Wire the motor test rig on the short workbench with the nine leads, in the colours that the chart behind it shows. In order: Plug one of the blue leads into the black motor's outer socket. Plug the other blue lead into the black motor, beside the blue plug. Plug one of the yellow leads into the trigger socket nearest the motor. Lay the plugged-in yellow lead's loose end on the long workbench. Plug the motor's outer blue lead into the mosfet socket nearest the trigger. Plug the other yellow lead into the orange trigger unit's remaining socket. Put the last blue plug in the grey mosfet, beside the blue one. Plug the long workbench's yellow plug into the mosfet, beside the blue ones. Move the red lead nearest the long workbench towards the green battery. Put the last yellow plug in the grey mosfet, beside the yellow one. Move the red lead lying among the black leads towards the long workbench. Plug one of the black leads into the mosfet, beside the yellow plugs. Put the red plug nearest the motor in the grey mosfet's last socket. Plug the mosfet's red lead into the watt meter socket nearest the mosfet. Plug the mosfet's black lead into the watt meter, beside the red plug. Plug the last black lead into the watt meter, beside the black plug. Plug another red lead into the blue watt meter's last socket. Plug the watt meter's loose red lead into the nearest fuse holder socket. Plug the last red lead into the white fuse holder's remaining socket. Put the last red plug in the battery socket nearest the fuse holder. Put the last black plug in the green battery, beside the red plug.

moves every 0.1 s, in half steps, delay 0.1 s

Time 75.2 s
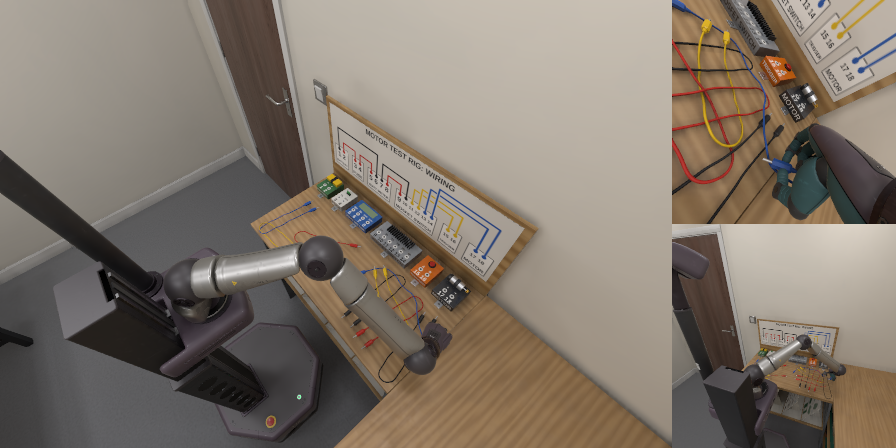C553 R558750321514599491553500585002t518534606i518557608m507545562r490543556l478542551e482643339

R523496523520538518500
R526498526523544521500
R528498528523546523500
R528498528523546523500
R531496531523546523500
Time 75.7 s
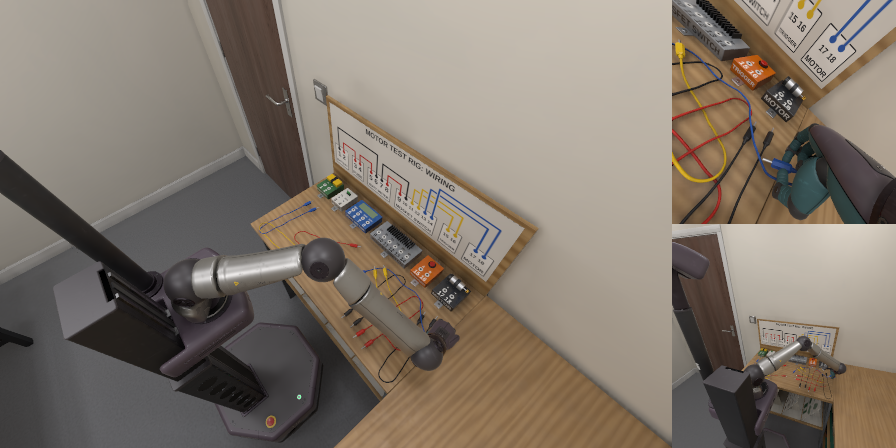C553 R562750326500600503574498568002t518534606i518557608m507545562r490543556l478542551e483647340

R534494536520542518500
R536492543515536512500
R538488550509530507500
R541488555506526502500
R543488555504524501500
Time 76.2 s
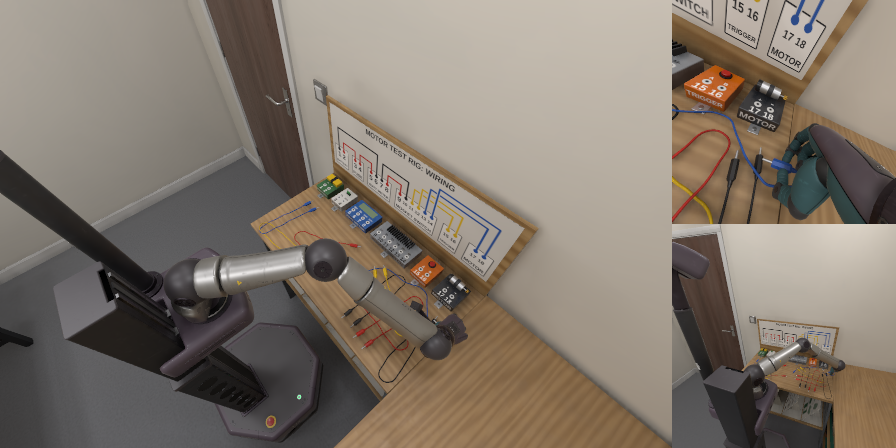C553 R569748335492598516589500546002t518534606i518557608m507545562r490543556l478542551e484651344

R541488555504522501500
R535488547502518501500
R525490536502514501500
R515492523
R506496510501506498500
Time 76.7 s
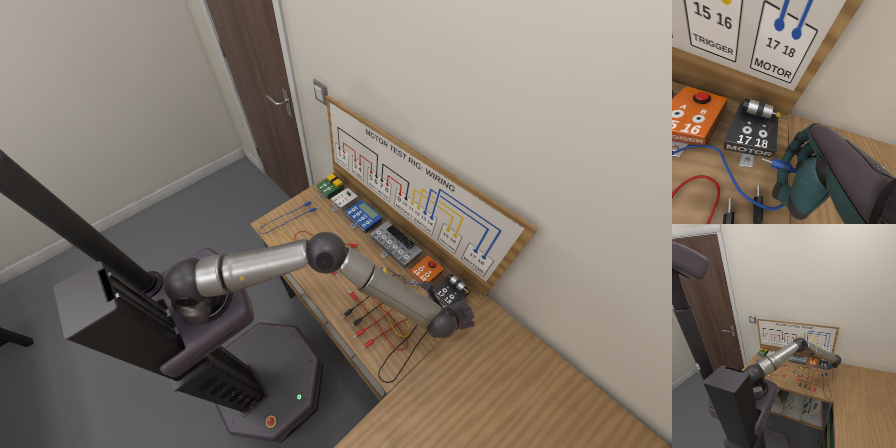C553 R577747345493598519594500534002t518534606i518557608m507545562r490543556l478542551e484653349

hold
hold
R498498501500500500500
hold
hold
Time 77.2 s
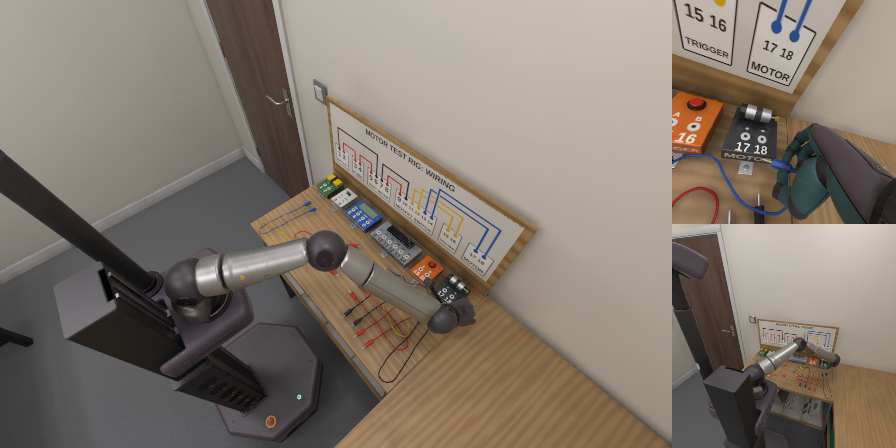C553 R578746345494598519595499532002t518534606i518557608m507545562r490543556l478542551e484653350

R498498499
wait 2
R499496502497496497500
R500494506489488493500
R503490513481478486500
R503488518472468480500
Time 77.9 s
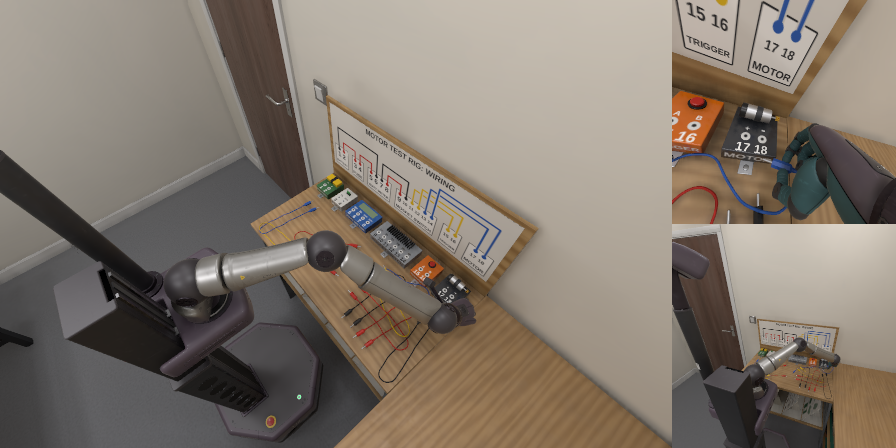C553 R578746346495599516593499535002t518534606i518557608m507545562r490543556l478542551e483653351

R505486520465462476500
R504484522462458473500
R504484522460456472500t500506498
R504484522458456472500
R504486522460456470500
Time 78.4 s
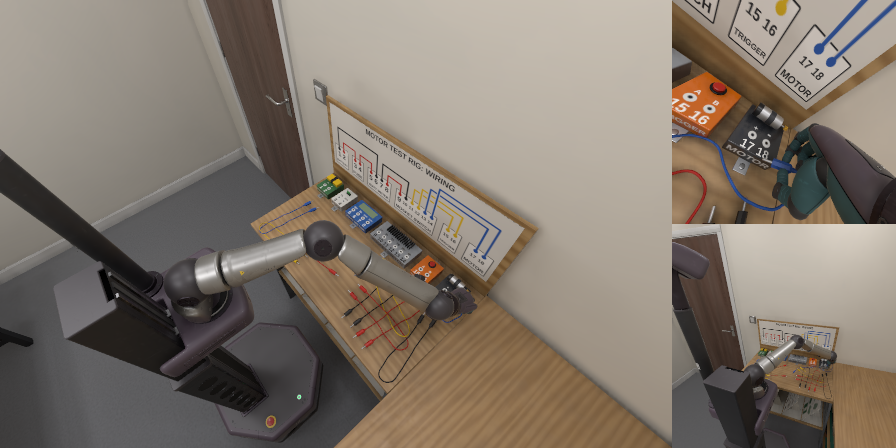C553 R580744349511599493580496560002t517534607i518557608m507545562r490543556l478542551e482649357

R504486522461458469500
R502488521464460465500
R499490518469462460500
R499492520472464457500
R497494518477466454500
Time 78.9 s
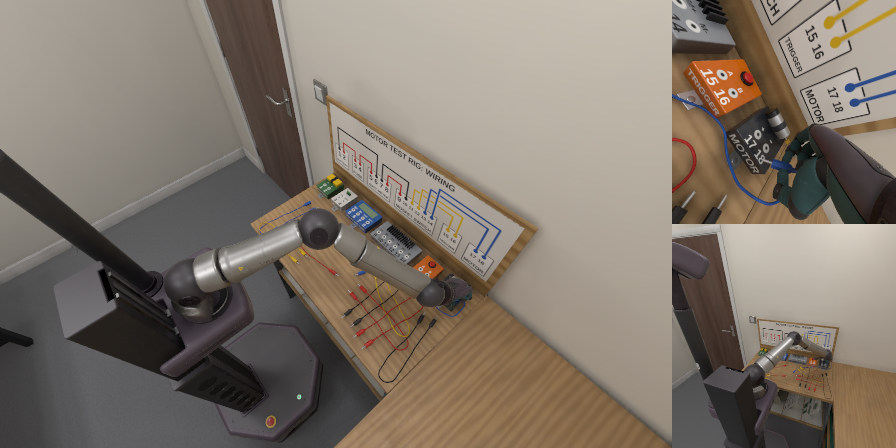C553 R582741353538589476559497581002t517534607i518557608m507545562r490543556l478542551e479643360

R499494518477468454500
R499496518478468452500
R501494519478468452500
R502494517476468450500
R503494513478468451500
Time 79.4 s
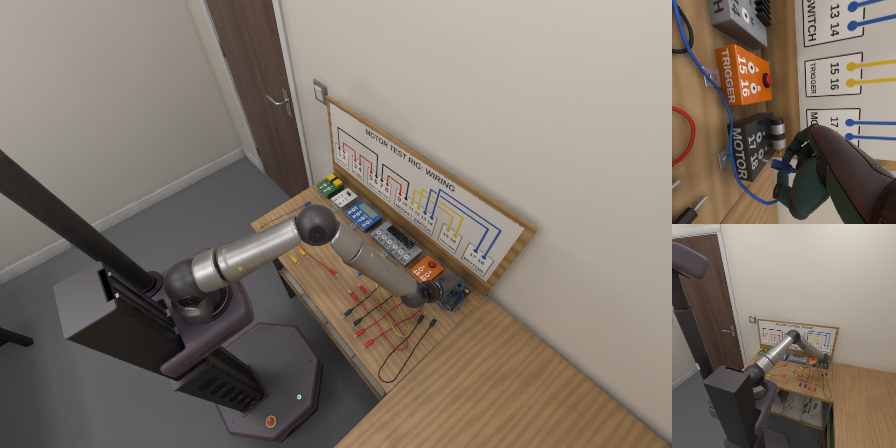C553 R584740357569569476538495592002t517534607i518557608m507545562r490543556l478542551e479644363

R503494513478468451500
R501496511481472457500
R502496509484478467500t501507496
R500498506490486476500
Rt501507497
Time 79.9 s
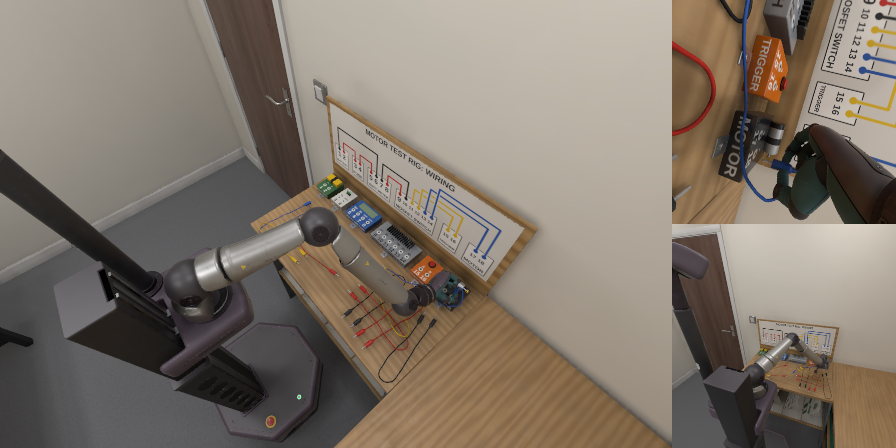C553 R585738359589543484518499598002t517534606i518557608m507545562r490543556l478542551e480651365

R498498501498496493500t501506497
R498498501
hold
hold
R496500501503500503500
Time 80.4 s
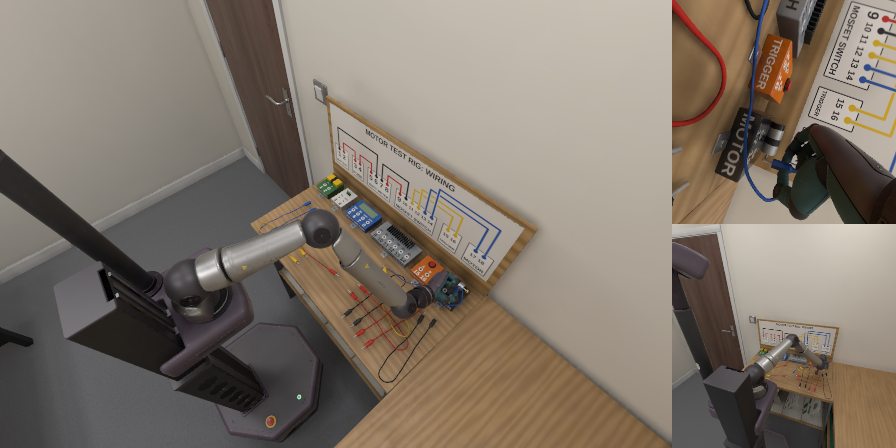C553 R585738360591538485516500599002t517534606i518557608m507545562r490543556l478542551e480652365

R496504501504500507500
R494510500508500510500
R494514498508500510500
R494516498
R496516499
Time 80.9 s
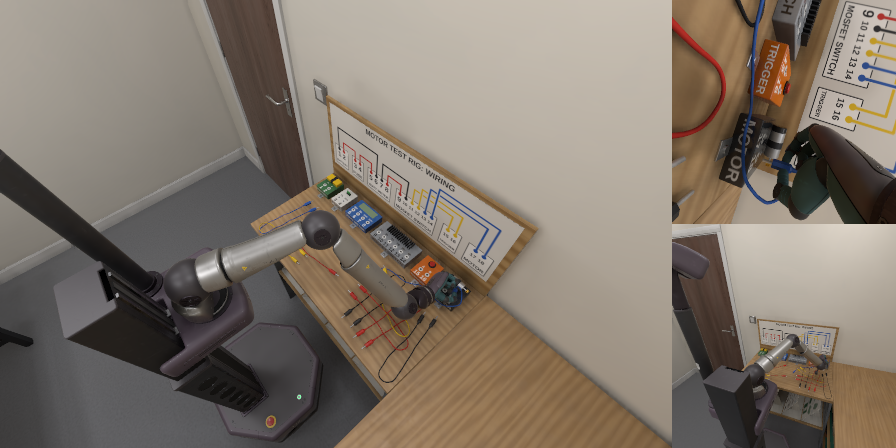C553 R585741360589544487516497599002t517534606i518557608m507545562r490543556l478542551e480652364

R498516499
R498516499
R498514499
R498510499
Rt501507497
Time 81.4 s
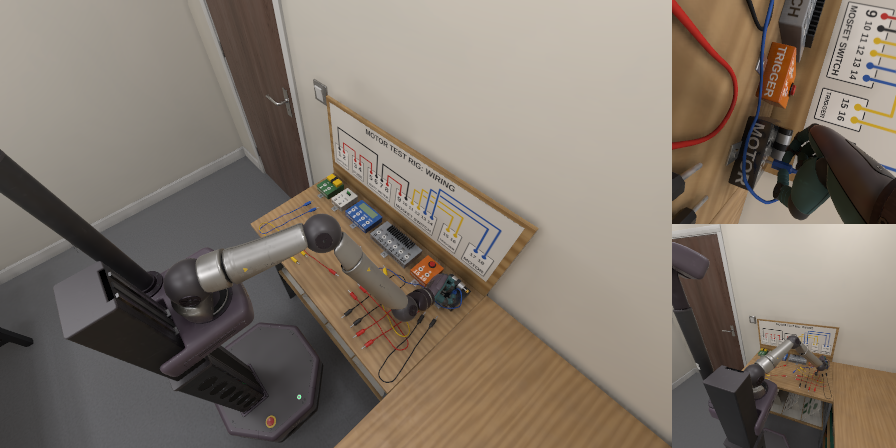C553 R585743360589544487516497599002t517534606i518557608m507545562r490543556l478542551e481654363

R496506499t502508496i502493496
Rt502509496i502492496
Rt503511495i502490495
Rt502512494i501489494
Rt503513494i502488493
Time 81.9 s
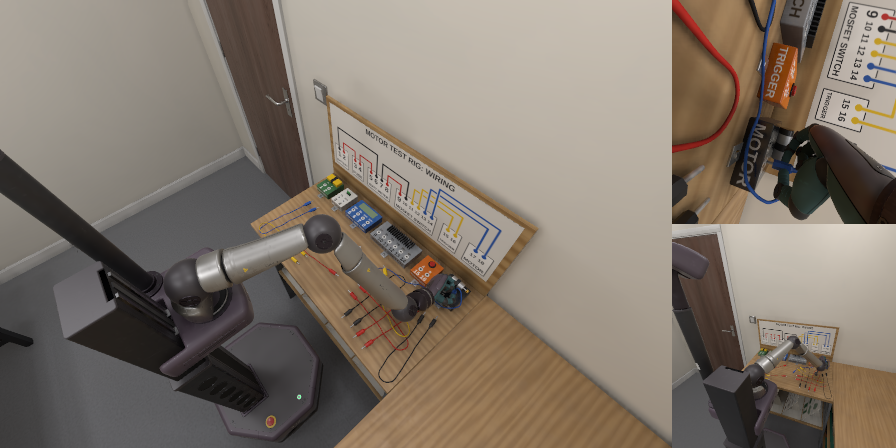C553 R585744360589544487516497599001t516535606i518557608m507545562r490543556l478542551e481655363

R498504499
hold
Rt502512493i498487491
hold
hold
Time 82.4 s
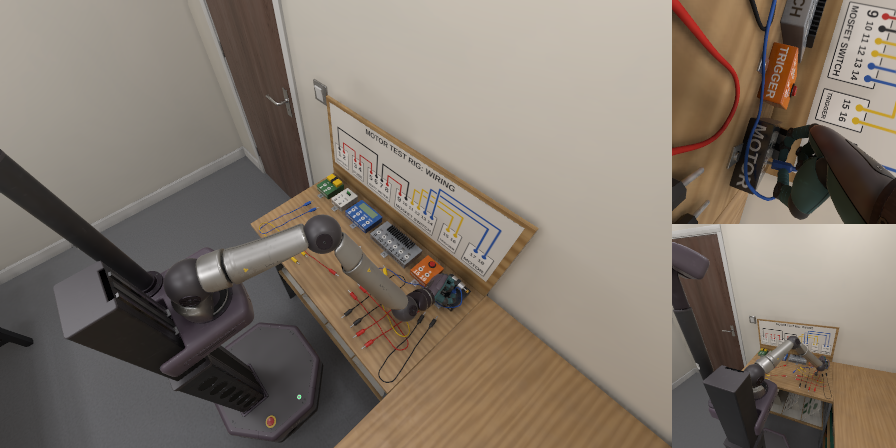C553 R585744361589544487516496599001t517535607i525557609m507545562r490543556l478542551e481655363

hold
R495504495t504519488i497482486m500500501
R493508494t505522485i498479483
R493512494t506523485i499477482
R495514495i504478483
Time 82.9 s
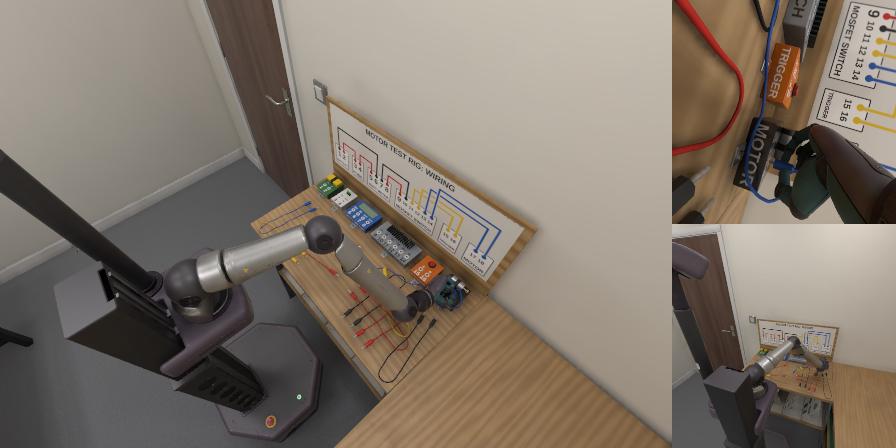C553 R585745360589544487516497599001t516536606i519557609m507545563r490543556l478542551e481655363

R495520495i505479484m500500499
R494524492
R492528490
R491528487
R490528485
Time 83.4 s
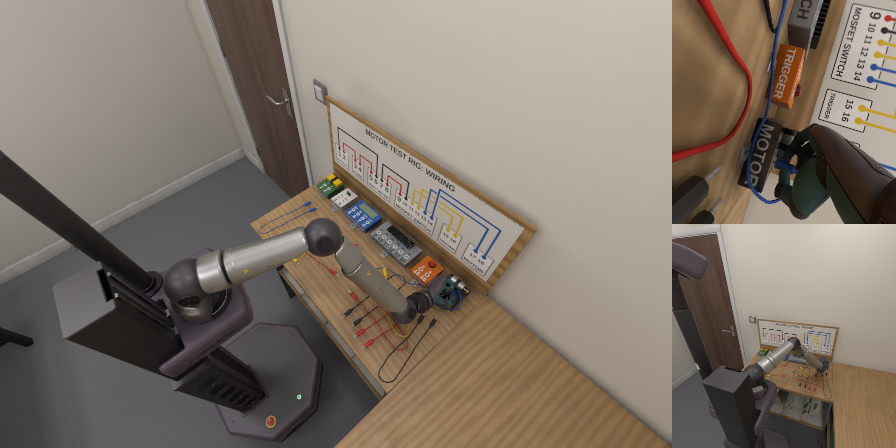C553 R584746359589544488516496599000t516536606i518558609m507545562r490543556l478542551e481657362

Rt505521486i505478484
hold
hold
R494508492
R498498499
R500494500
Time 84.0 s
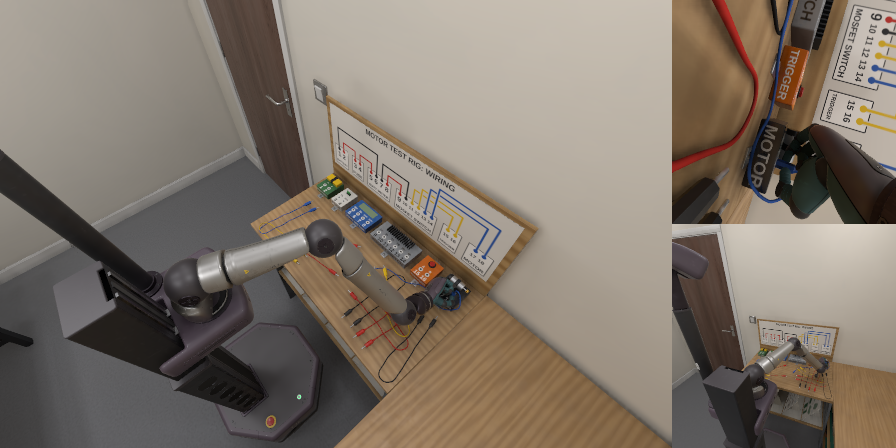C553 R584747359589544488516496599000t515537606i518558609m507545562r490543556l478542551e481658362

R499492502
R500492500
hold
hold
Rt503517490i504482488
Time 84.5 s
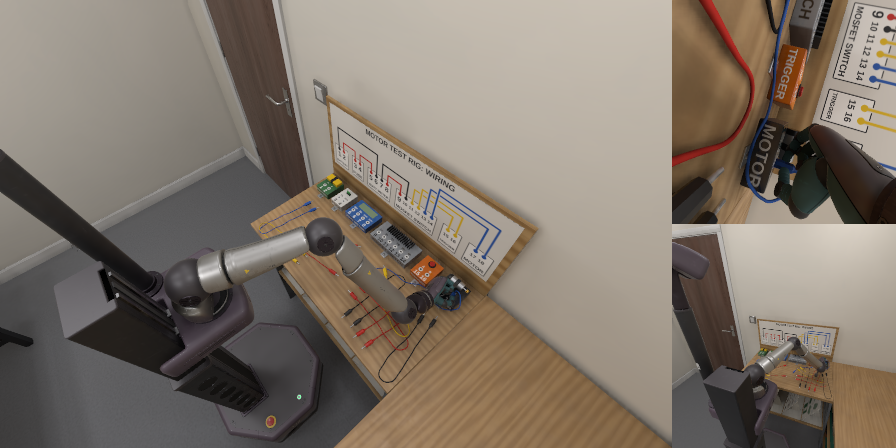C553 R585747359589545487516497599000t517537606i518558609m507545562r490543556l478542551e481657363

R498494499t501506497i501493497
Rt500499500i500501500
Rt500496500i500503500
Rt500495501i500505500
Rt499492501i499507499m500499505r500498504l500499504
Rt500496500m500499506r500499504l500499503
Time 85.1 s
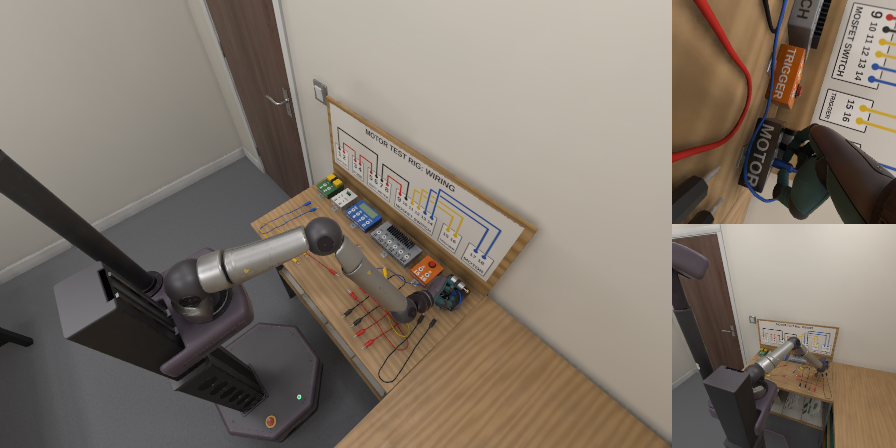C553 R585746359589544487516497599006t517532606i518562609m507545562r490543556l478542551e481656363

Ri499502499m500500506r500498507l501498506
Ri500499499m500500506r500500504l500500503
R491496502m500500505r500500504l500500503
R482492503499500502500m500499505r500500502l500500502
R466482511502498509500r500500502
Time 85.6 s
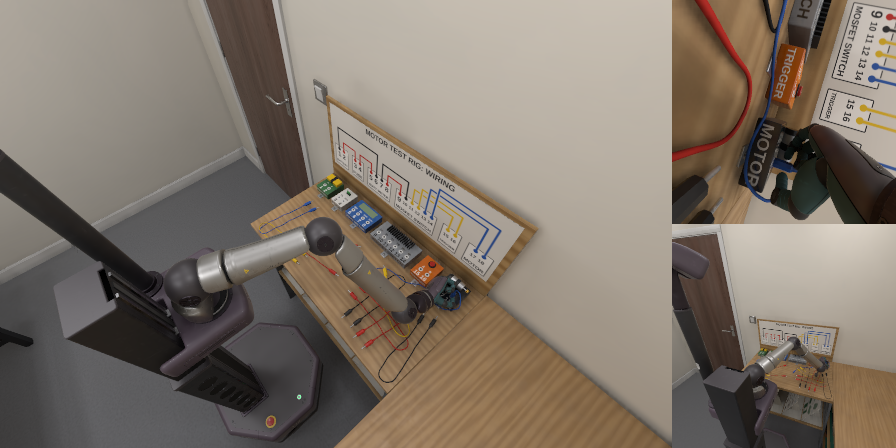C553 R584746359589545487516497599010t517529606i517565608m507544572r490541563l478540557e481656363

R449472521503498519500
R433462540505500535500r500499501l501500501
R418460556507500550500r500499501
R407460574509500558500
R401464583508502560500r500500501l500499501
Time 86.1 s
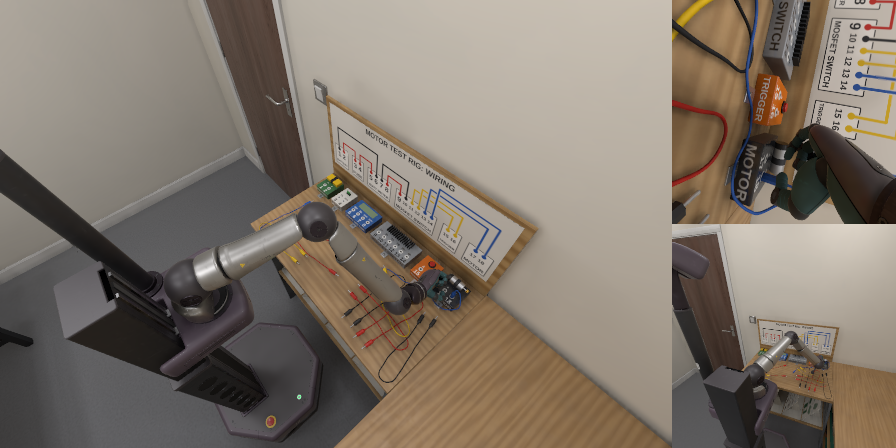C553 R573741366578561489516497599010t517529606i518565608m507544574r490540565l479540559e476640368

R395470587509506556500
R392474591510514553500
R390480592512528549500
R390482592512542547500
R390486592514554545500
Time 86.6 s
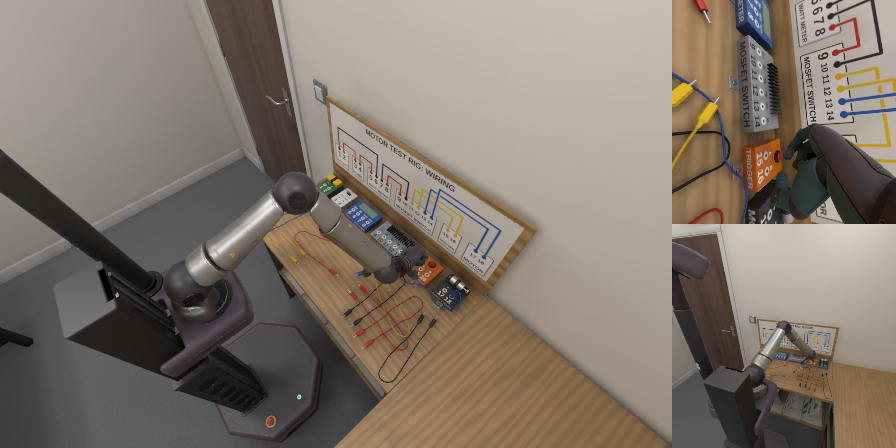C553 R551737384550586489526497597010t517529606i518565608m507544574r490540566l479539560e464623376

R388488592517560542500
R387490594520562539500e435446532
R385492595523562537500e438454529
R385494595526560534500
R385498593526560532500
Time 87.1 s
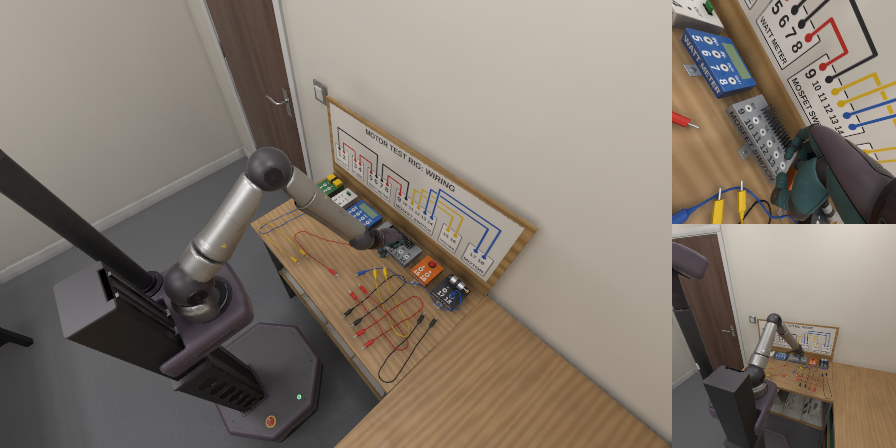C553 R528735403518598488563498578010t517529606i518565608m507544574r490540566l479539560e451612383

R386500589529558529500
R389500588530558525500
R387502587533558522500
R386504589535558518500
R384506591537560516500
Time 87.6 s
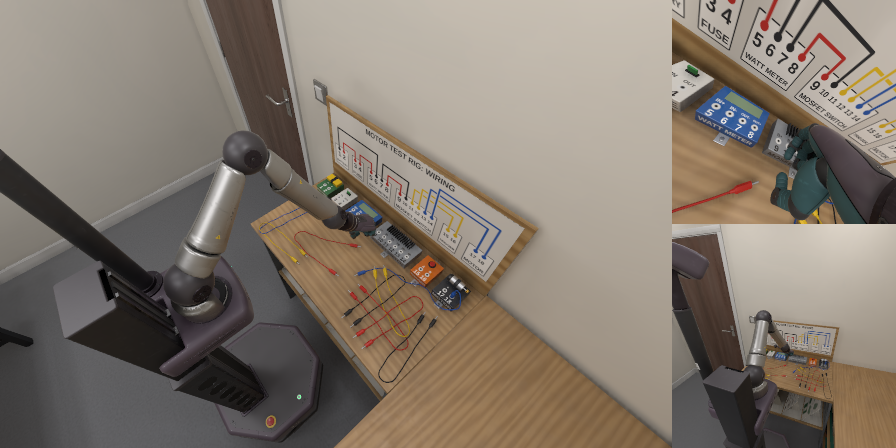C553 R504736422498600506589499545010t517529606i518565608m507544574r490540566l479539560e435610394

R383508592540560513500
R385510593541562509500
R386512591542564505500
R386516591541566501500
R386518591538568498500
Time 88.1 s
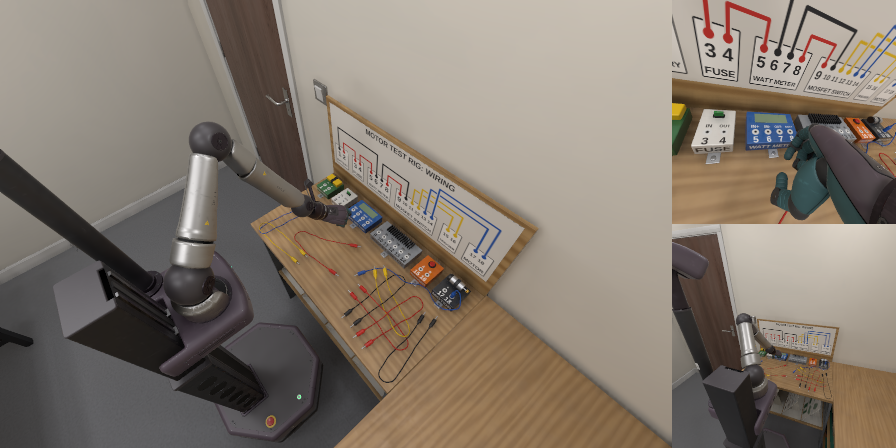C553 R481738442499594534600499504010t517529606i518565608m507544574r490540566l479539560e402619412

R385520593528570495500
R387520594520572495500e221710498
R389520594513572497500
R396522585507572498500
R410526573503570497500
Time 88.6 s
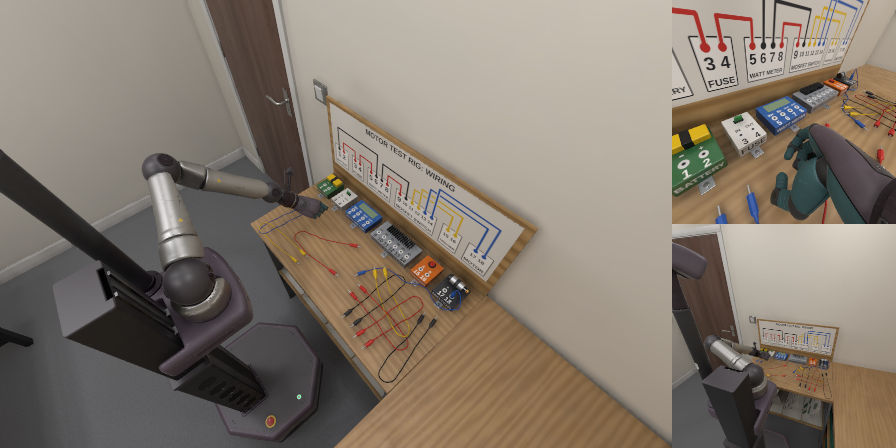C553 R460742461521587544590501456010t517529606i518565608m507544574r490540566l479539560e354655413

R422528559499566498500
R437528547499560498500
R451526536498554499500
R468522525500544500500
R481514516500530500500
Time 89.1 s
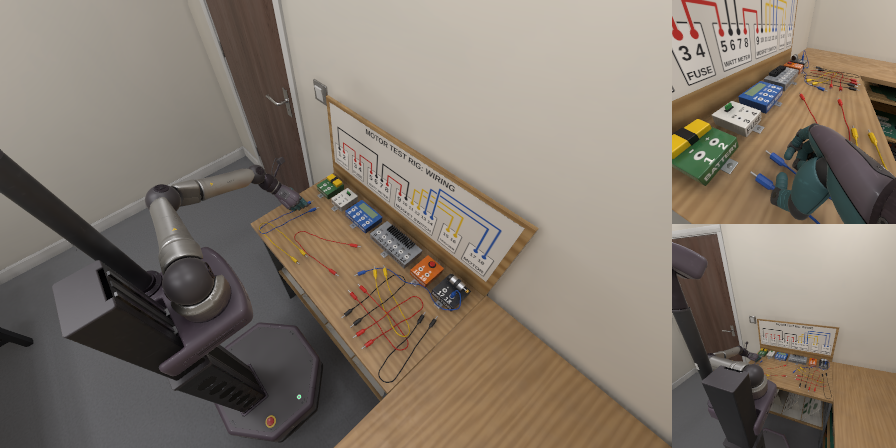C553 R447747472539587531563500422010t517529606i518565608m507544574r490540566l479539560e354673414

R492508506500518500500
R495502503
hold
hold
hold
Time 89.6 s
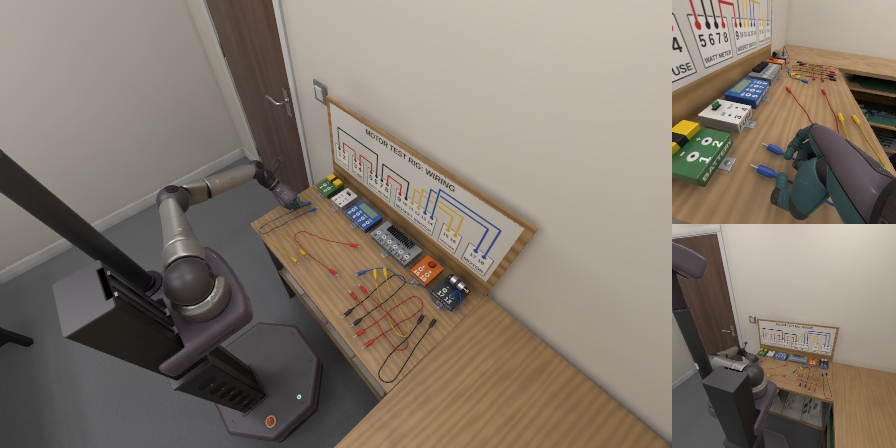C553 R445749474542587527554499416010t517529606i518565608m507544574r490540566l479539560e357675415

hold
hold
R501500496
R504500495
hold
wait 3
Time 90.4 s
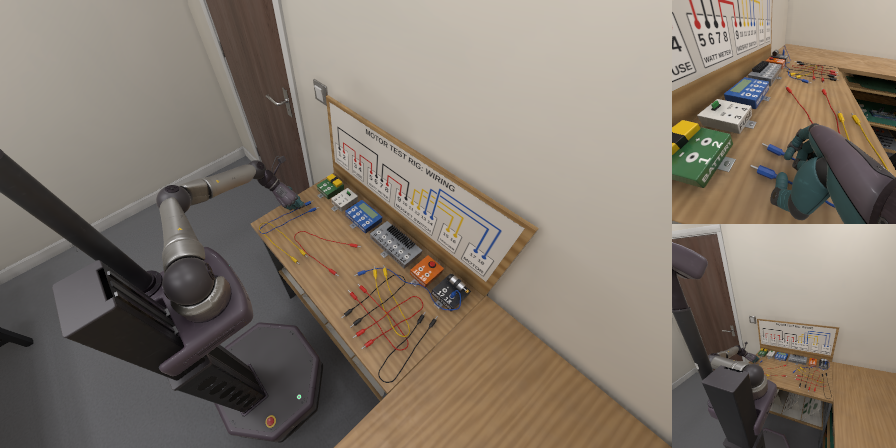C553 R445749473542587527554499416010t517529606i518565608m507544574r490540566l479539560e357675415

R508504502500490500500
R517514507500480500500
R530528512500466500500
R535540516500460500500
R530544512500468500500
R517542507500480500500
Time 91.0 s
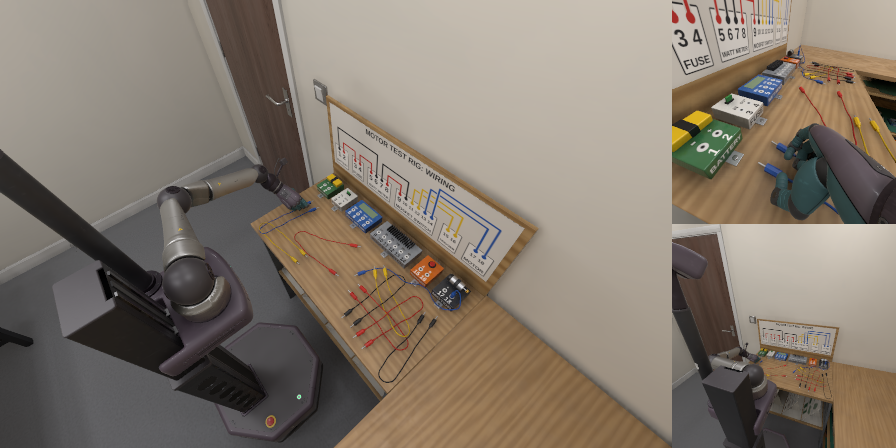C553 R450754476537587533568499427010t517529606i518565608m507544574r490540566l479539560e358677415

R506534502
R502524499
R501512498
hold
Rt500500501
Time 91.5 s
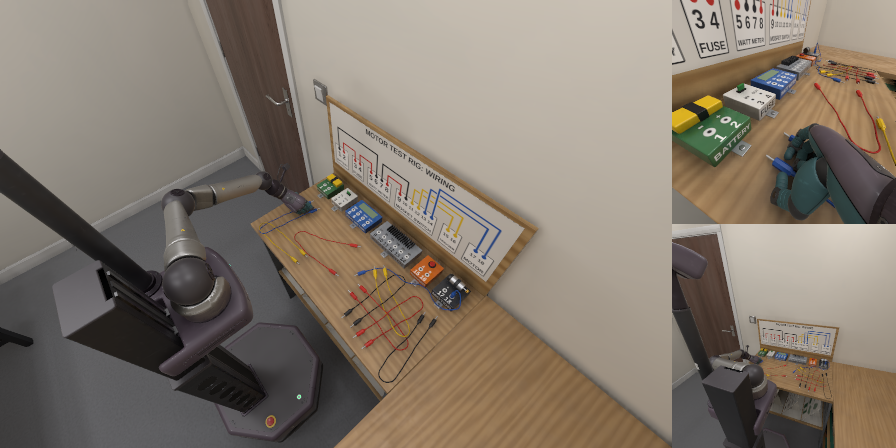C553 R451759477535587535573499431009t517530606i518565607m507544574r490540566l479539560e359680415

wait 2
Rt500504501i501496501
hold
Ri500495500
Rt499503500i500495500
Ri500495500
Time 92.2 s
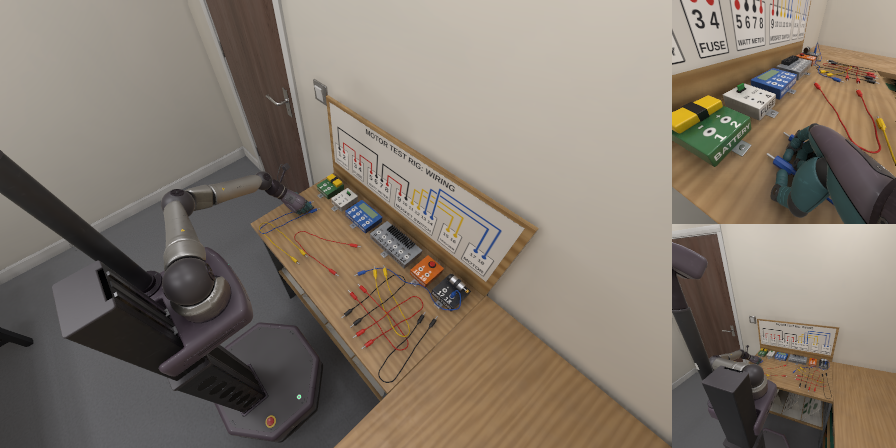C553 R451759477535587535573499431004t518533606i518560608m507544574r490540566l479539560e359680415

Rt499498500i500499500
Rt500501498i501497498m500500498r500500498l500501498
Rt500505497i501495497m500500497r500500497l501500497
R501498498t500506497m500500497l501501497
R501488498t500507498i501494498m500500497r500500497l501501497
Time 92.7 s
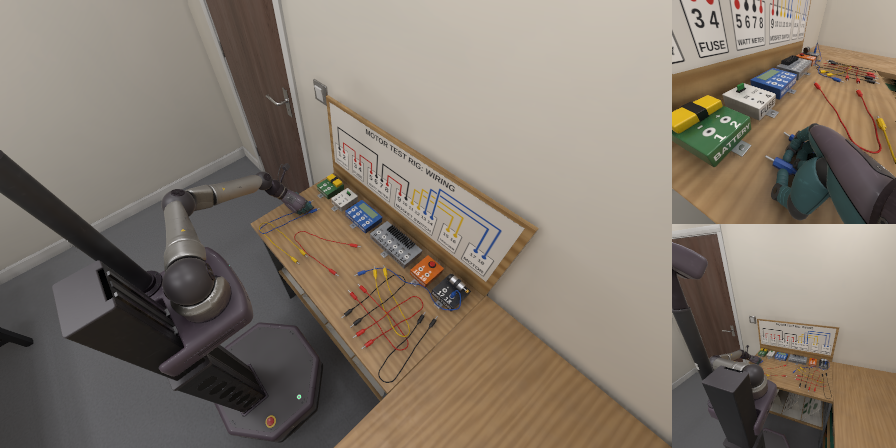C553 R451760477535587535572499431001t518534605i519558607m507544572r490540564l479539557e359680415

R501476498i501493498m500500497r500500497
R501462498t501505499i501494498m500500497l500500498
R499460498t500502500i500496499m500500497r500500497l500500498
R499470498i500497499m500500497l500500498e492488498
R499482496m500500497r500501498l500501498e493498496
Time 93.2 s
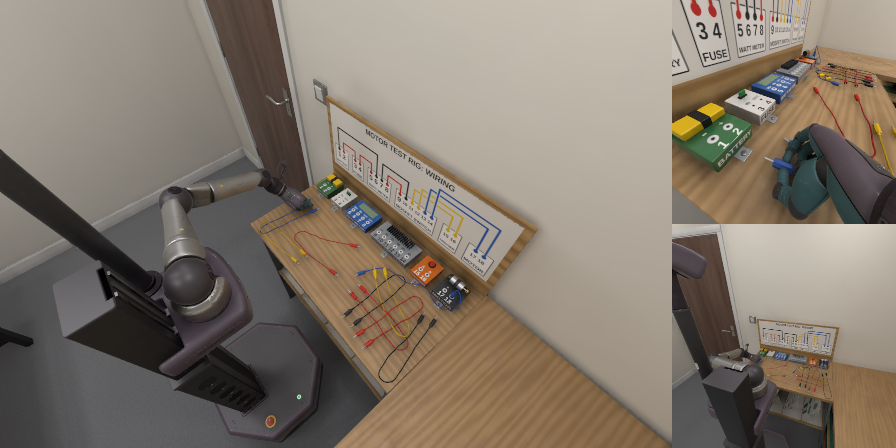C553 R451754477535587535572499431001t518534606i518558608m507544567r490540560l479540554e358676415

Rt501502499i501497498m500501498
hold
Rr499501499
R501498498
hold
R501496498500498500500t500503499i500496498
R507490491497492503500t501504499i501495497m500500499r500501499l500500499
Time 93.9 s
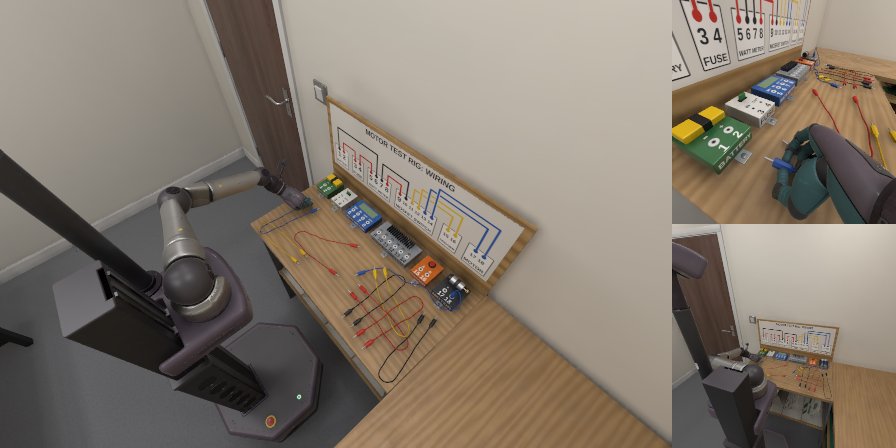C553 R451753477535587535572499431002t518534606i519558608m507545565r490542558l478541553e357676415

R517478484492484508500
R536460468484468514500t501505498i501494497m500500498r500501498l500501499
R554446453476454518500
R572438435470444519500
R586438422464440517500t500506498i501493497
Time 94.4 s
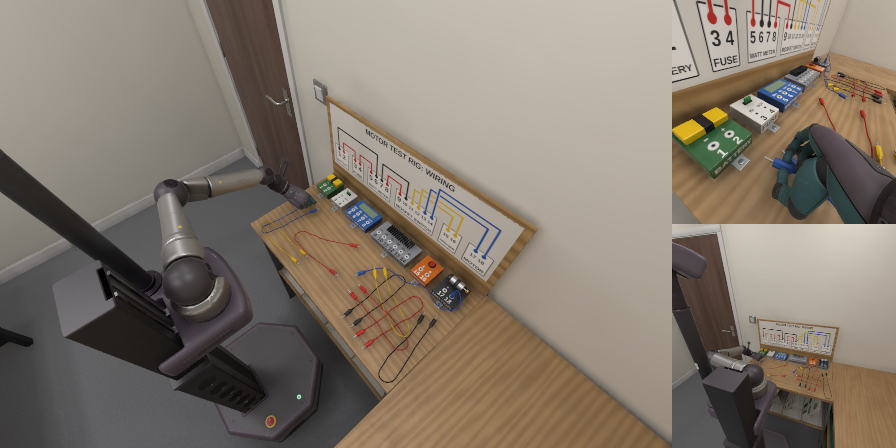C553 R457748472521592532584500445002t518534606i518558608m507545563r490543556l478542551e361661417

R594442416463442515500t501507497i502492496
R599448413463444513500t501509496i502491495
R601456412464446509500t502510496i502490495
R602462410467448507500t502511495i502489493
R602466410468450504500t502512495i502488493
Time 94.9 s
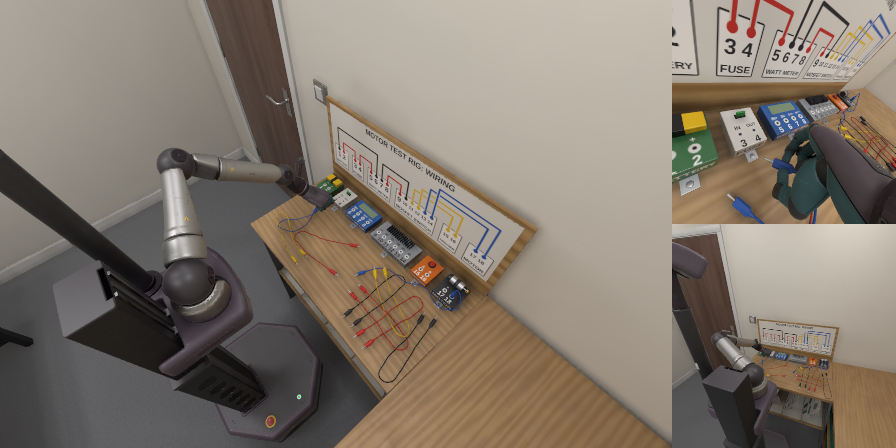C553 R475738455503599512598499482001t518535606i519557608m507545563r490543556l478542551e382635419

R604470408468452502500i501488492
R604474406469454498500t502512494
R606478407470456496500i497488492
R607480405470456496500
R607482405471456494500
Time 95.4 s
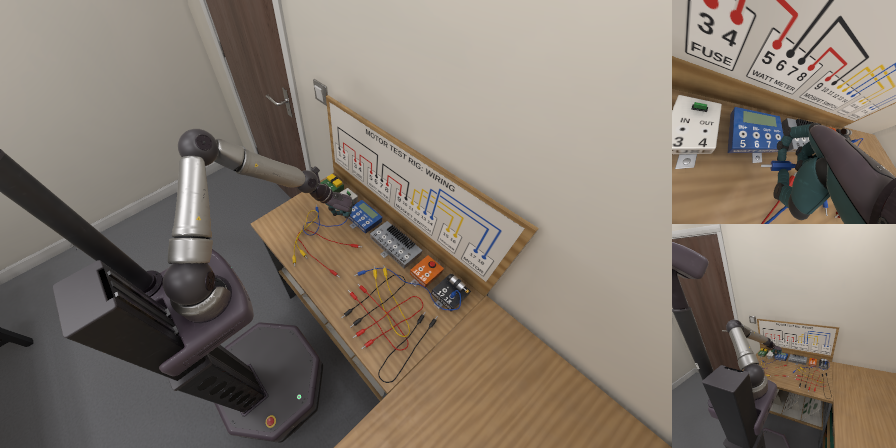C553 R496733436502600491599499515001t516535606i522557608m507545563r490543556l478542551e407622413

R609484403471456492500t504510495i501490494
R609488404472456490500t503509496i502492495l500500499
R610490402472456488500t502510496i502491495
R609492403475454487500t501511495i502489494
R609494403475454485500t501512494i502489493
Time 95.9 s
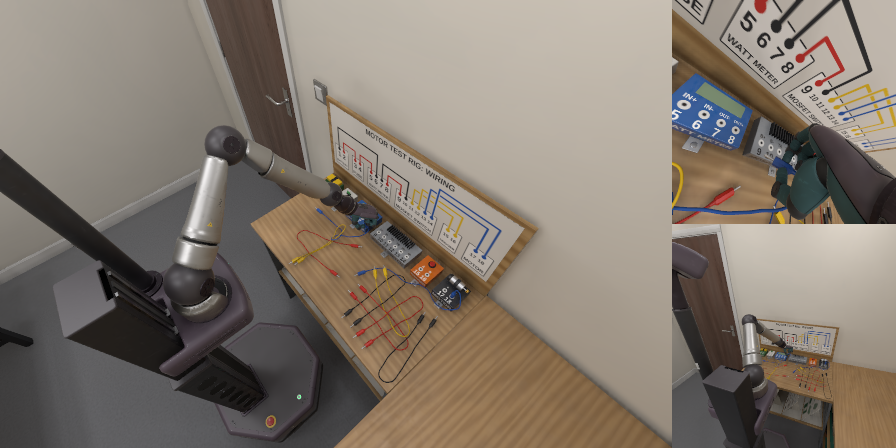C553 R518730417513595473590500544001t519535606i519557608m507545563r490543556l478542550e430616403

R607496403476454483500
R607500403476456481500
R607502403479454480500
R607506403479452478500
R607508403480450476500
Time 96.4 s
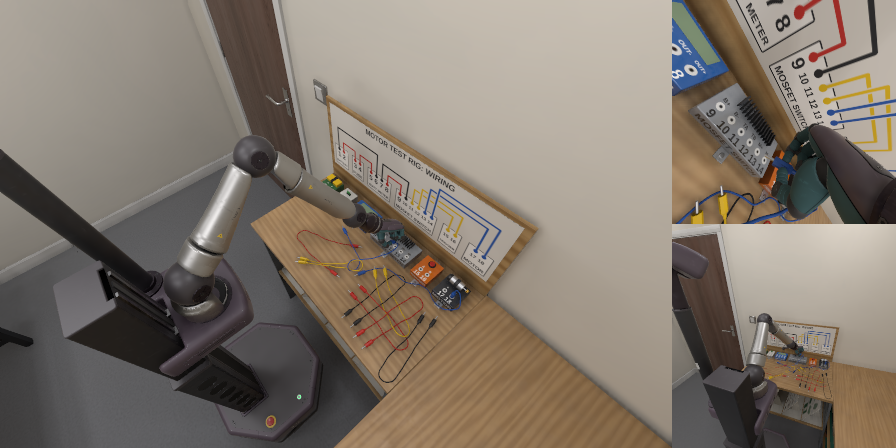C553 R541730398535587465571500570001t519535606i518557608m507545563r490543556l478542550e450616388

R606510402481450472500
R603514404481448470500
R600518407484446467500
R595522412485444465500
R586524420489444464500
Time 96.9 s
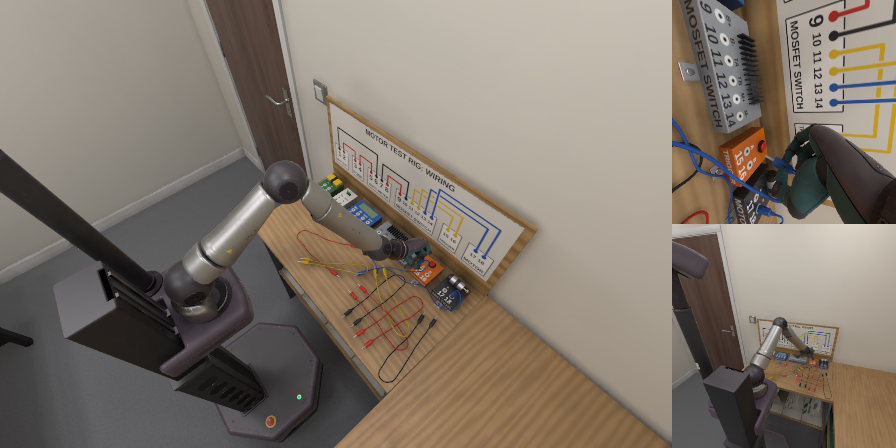C553 R564732379562573471542500591001t519535606i519557608m507545563r490543556l478542550e468625372

R575526429491446464500
R560526440493448467500t500512494i503488493
R549526451494454469500
R532520465496464476500
R518514478498474483500
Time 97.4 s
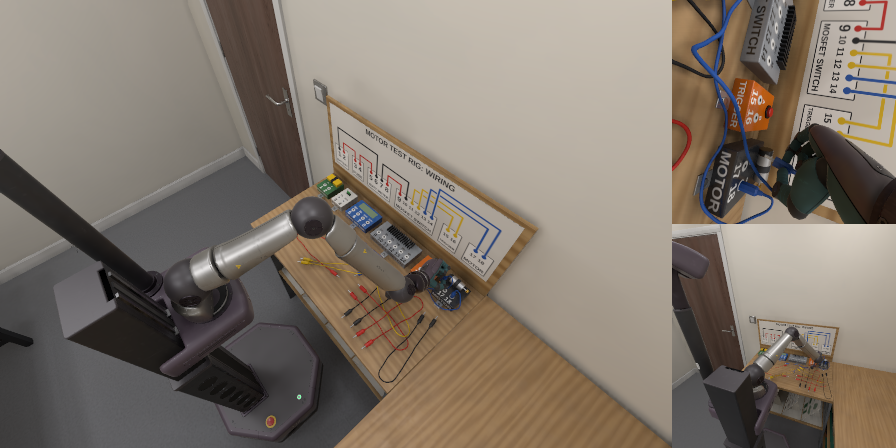C553 R579736367584554493508500600001t518535606i518557608m507545563r490543556l478542550e479642360

R509506488501484490500t500508496i502491495
R504504493t500505498i501494497
hold
hold
R498498499501500498500
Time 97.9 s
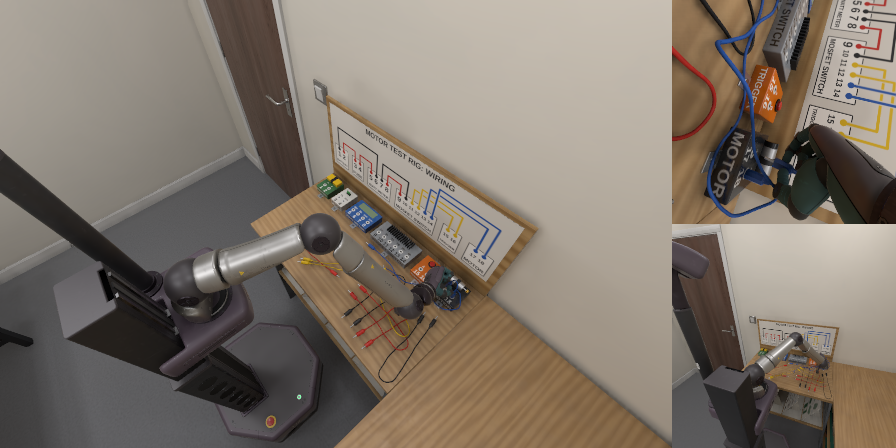C553 R581738366587550501498500600001t518534606i518557608m507545563r490543556l478542550e481646357

hold
hold
hold
R498500501499500496500
R496502501499500489500
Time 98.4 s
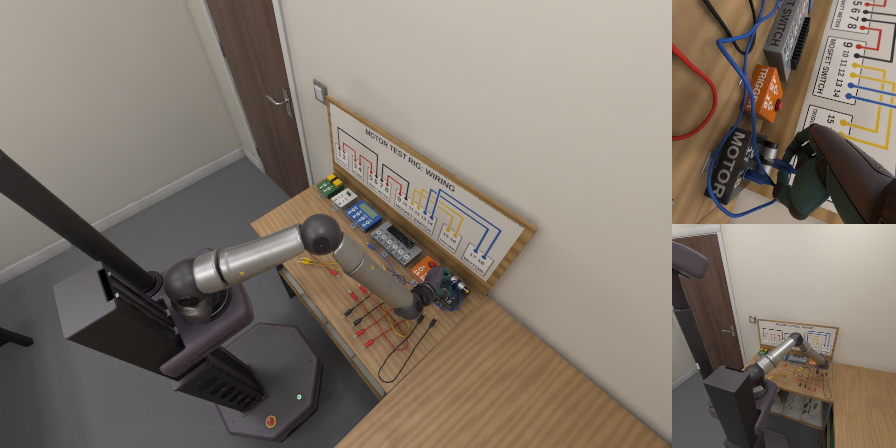C553 R581738366587549501498500600001t518534606i518557608m507545563r490543556l478542550e481646357

R493508502499500481500
R493512502499500475500
R493516502498500477500
R494518500499500481500
R496516501
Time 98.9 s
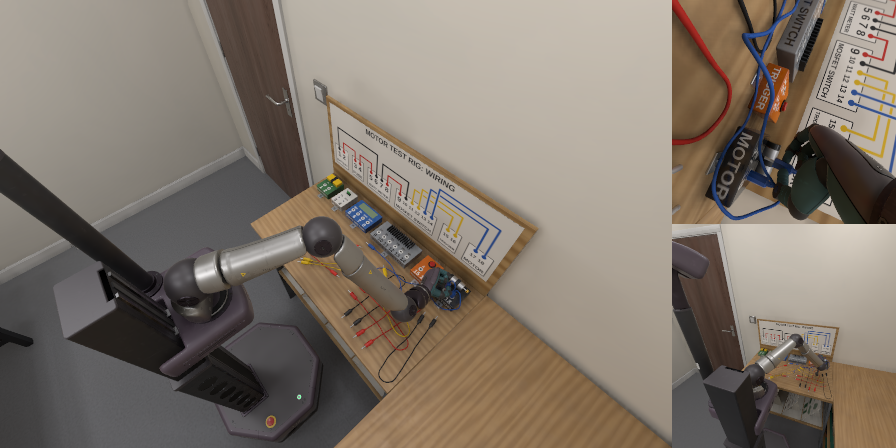C553 R581740366593536501498501600001t518534606i518557608m507545563r490543556l478542550e482650357

R496516501
R498516501
R498516499501500498500
R498512499
R496510499
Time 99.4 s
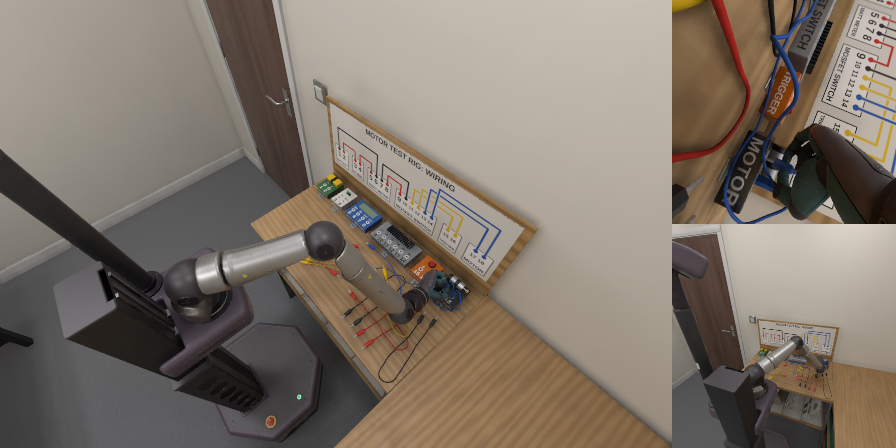C553 R580743366594534501498501600001t517534606i518557608m507545563r490543556l478542550e482653356

Ri501493497
R496506499t502508497i502492496
Rt502509496i502491495
Rt502510495i502490494
Rt502511495i502488494
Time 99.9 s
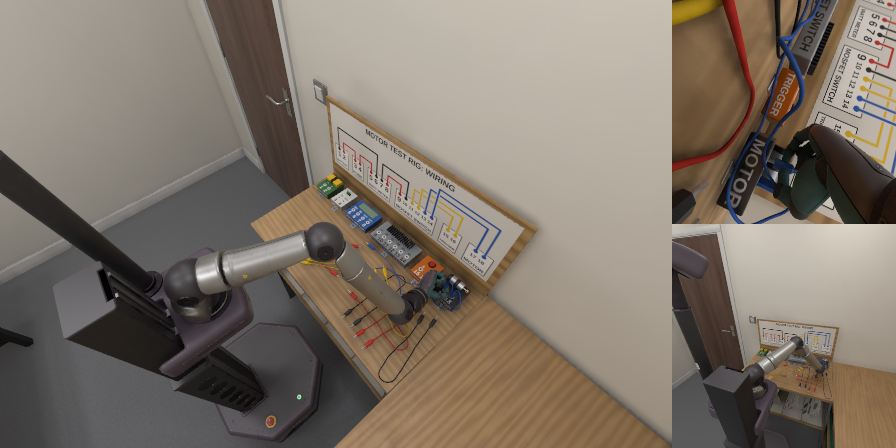C553 R580744366594533501498501600001t517535605i519557608m507545563r490543556l478542550e482653356

Rt502512494i502488493
R499504498
Rt502512494i498487492
hold
hold
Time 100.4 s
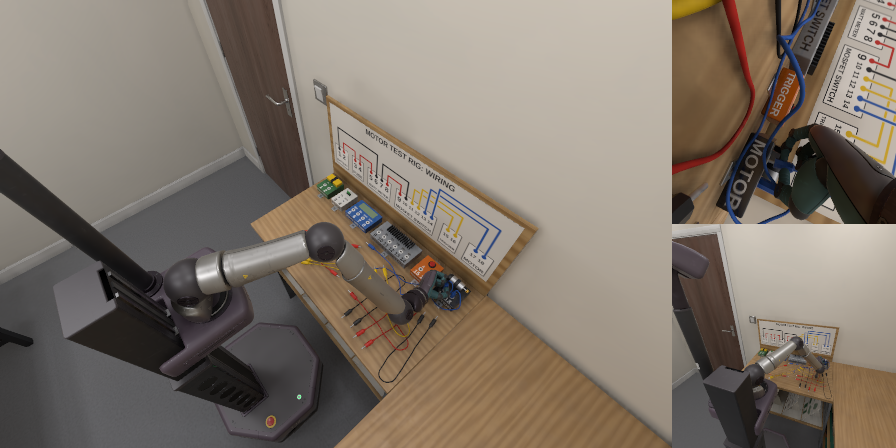C553 R580744366594534501498501600000t516536605i519557608m507545563r490543556l478542550e483654356

hold
hold
hold
hold
Rt503514493i503485491l501500501
R501500498t505521488i505479486
